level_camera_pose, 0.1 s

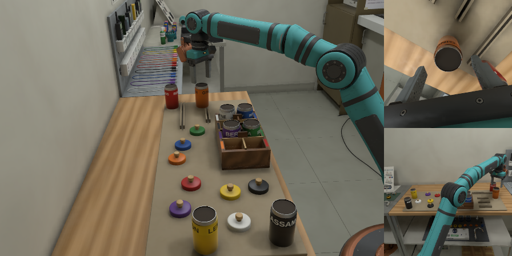R 13 479 1347, 0 100 0, -70 0 -72, 76. Camera 1466, -2 47 88, 100 5 0
R503620587500600500430500428076

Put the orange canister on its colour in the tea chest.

R503625587
